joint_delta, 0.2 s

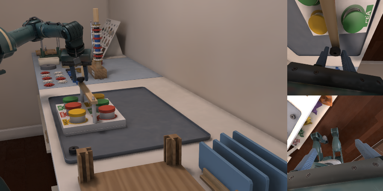R joints 121 50 -74 125 132 -109 85, 269 -175 296, -1 0 -100, 0 -100 0, 110. L joints 55 100 -47 133 84 -110 -43, 259 460 137, -11 39 -91, -97 -26 0, 36. Torso joints 255. Base. Camera 860 -733 448, -26 92 -29, 96 27 -2

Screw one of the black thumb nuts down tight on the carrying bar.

L500501500499502502507508 B500500500
